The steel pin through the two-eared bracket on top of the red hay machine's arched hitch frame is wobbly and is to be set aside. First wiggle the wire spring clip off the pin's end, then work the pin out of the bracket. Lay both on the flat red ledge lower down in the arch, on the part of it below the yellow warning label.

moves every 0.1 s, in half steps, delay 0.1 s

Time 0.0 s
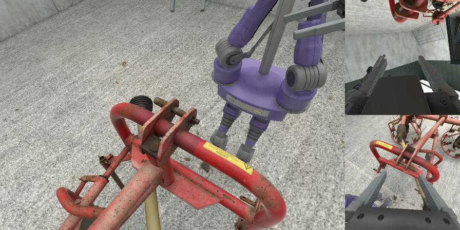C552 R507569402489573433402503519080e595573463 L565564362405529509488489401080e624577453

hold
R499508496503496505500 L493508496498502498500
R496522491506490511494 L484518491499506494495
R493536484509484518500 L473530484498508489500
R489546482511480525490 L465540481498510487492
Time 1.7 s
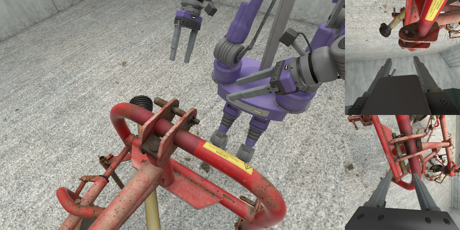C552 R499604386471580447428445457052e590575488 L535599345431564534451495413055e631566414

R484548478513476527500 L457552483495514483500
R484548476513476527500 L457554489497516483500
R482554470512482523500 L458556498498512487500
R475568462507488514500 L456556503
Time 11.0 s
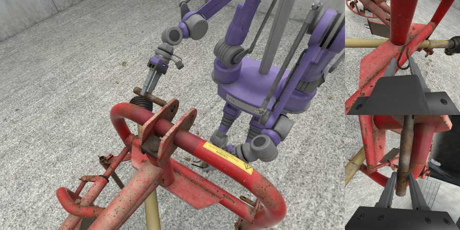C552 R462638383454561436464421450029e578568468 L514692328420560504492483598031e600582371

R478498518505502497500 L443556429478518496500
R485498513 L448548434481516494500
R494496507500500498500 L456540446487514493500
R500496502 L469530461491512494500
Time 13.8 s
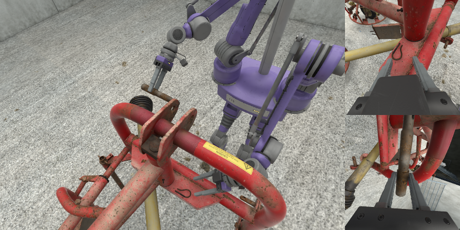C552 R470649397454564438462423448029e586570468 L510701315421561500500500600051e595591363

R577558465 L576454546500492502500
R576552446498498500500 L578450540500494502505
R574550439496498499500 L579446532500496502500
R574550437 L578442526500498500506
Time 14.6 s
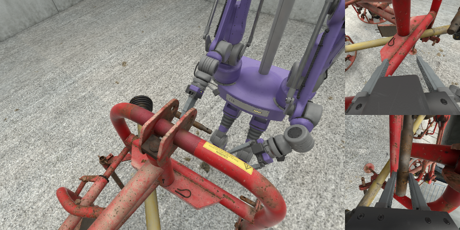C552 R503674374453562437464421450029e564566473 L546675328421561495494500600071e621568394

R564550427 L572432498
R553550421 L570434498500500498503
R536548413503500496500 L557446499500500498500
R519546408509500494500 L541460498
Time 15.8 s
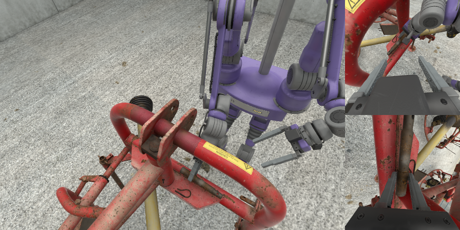C552 R505703321465584458452446431029e544581417 L563659328422563495494500600080e627566414

R487516483510502492500
R494510491505502495500
R498504498
hold
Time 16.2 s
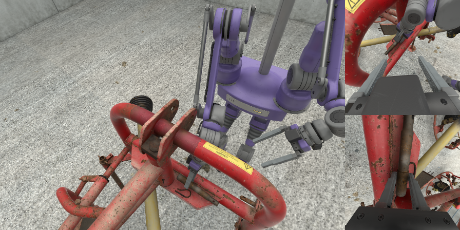C552 R502707317469589465449454427029e541586411 L563659328422563495494500600080e627566414

hold
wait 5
R500494502500500498510
R500496500500500498504
R502496500498500500500
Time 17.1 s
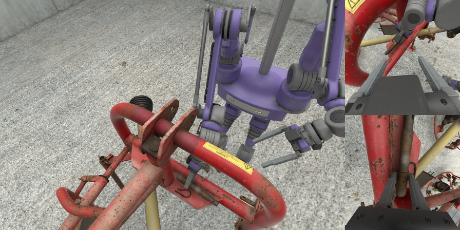C552 R502707317469589465449454427029e541586411 L563659328422563495494500600080e627566414

hold
hold
hold
R498500500
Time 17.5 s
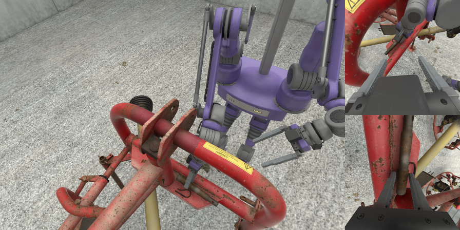C552 R502706317470588465449454428033e541586411 L563659328422563495494500600080e627566414

hold
R500500500500500500505
hold
hold
hold
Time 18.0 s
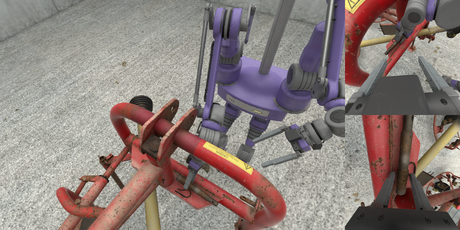C552 R502706317470588465449454428038e541586411 L563659328422563495494500600080e627566414

R505488507498500502506
R511468517491498504500
R526454534484498509508
R540452555475500513500
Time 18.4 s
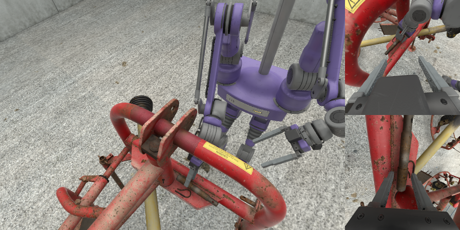C552 R505701321467585459451448430052e543581417 L563659328422563495494500600080e627566414

R547454569471500512508
R548454577475498511500
R543456580482498511508
R538458583486500509500
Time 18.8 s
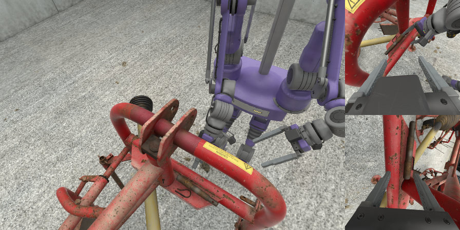C552 R513692335461574445456433440066e548574428 L563659328422563495494500600080e627566414

R536458585488500508508
R536458585491500506500
R532464576493500507504
R525472560495500505500
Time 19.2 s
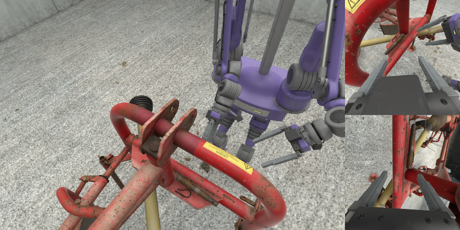C552 R521683353457567439460426446080e552567447 L563659328422563495494500600080e627566414

R515484538495502503500
R505494515
hold
hold
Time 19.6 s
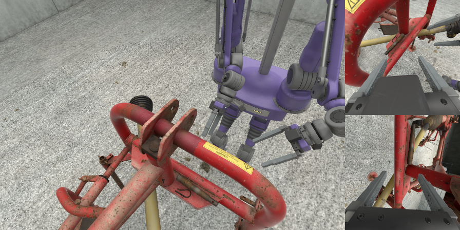C552 R524680360455564438461423449080e554566458 L563659328422563495494500600080e627566414

hold
R500500500
R500502498
R500504498
hold
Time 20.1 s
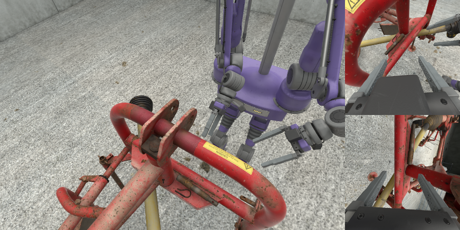C552 R524680360455564438461423448080e554566458 L563659328422563495494500600080e627566414

hold
hold
hold
hold
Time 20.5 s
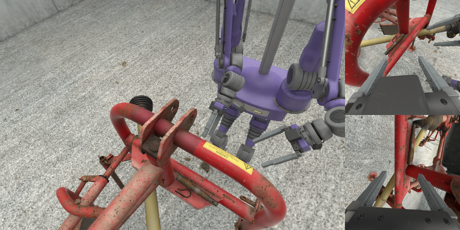C552 R524680360455564438461424448080e554566457 L563659328422563495494500600080e627566414

hold
hold
hold
hold
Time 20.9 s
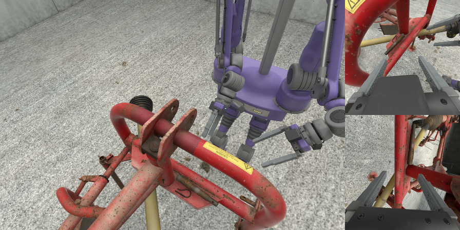C552 R524680360455564438461424448080e554566457 L563659328422563495494500600080e627566414

done
